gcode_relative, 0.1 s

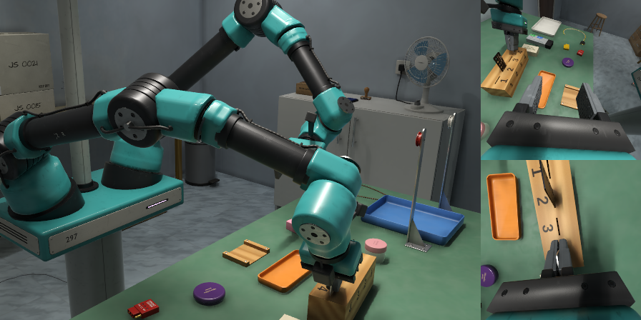R 807 -40 91, -7 50 -87, 99 13 0, 1. L 592 147 198, 14 -93 -35, -99 -15 0, 60. Camera 1127 -753 560, -58 76 -31, 79 61 2

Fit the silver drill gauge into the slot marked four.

T1 G91 G1 X0.0 Y0.0 Z0.0 A0.0 B0.0 C0.0 S14.0
